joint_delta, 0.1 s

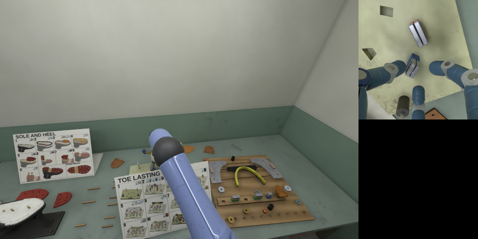R joints -25 56 -16 73 16 51 60, 617 160 67, 3 0 -100, 59 -80 2, 35, tips 0 -27 147, 21 13 147, -22 13 146. Torso joints 585. Base. Camera 28 137 808, 82 -14 -56, -16 -99 0

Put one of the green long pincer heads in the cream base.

R522464501516489518461504t500499500i502501500m498501500 B500500500
